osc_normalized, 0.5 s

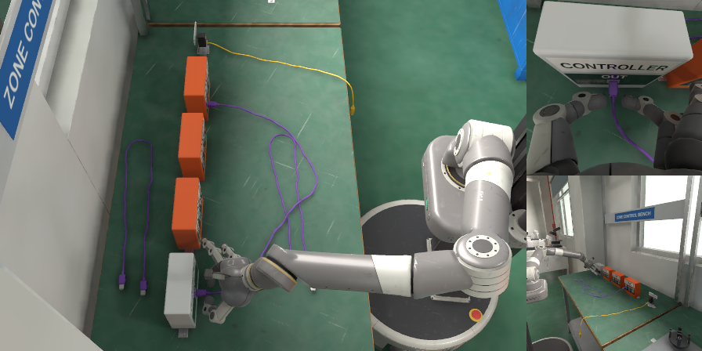R 711 364 903, 63 -1 -78, 4 -100 4, 22, tips 0 -24 158, 30 122 159, 0 22 160, -30 123 158. Camera 547 765 2192, 4 -50 -87, -100 -8 1

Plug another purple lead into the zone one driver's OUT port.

[-0.060, -0.006, 0.111, 0.000, 0.000, 0.000, 0.70, 0.000, 0.000, 0.000, 0.000, 0.008, -0.002, 0.000, 0.000, 0.000, 0.000, 0.000, 0.000]
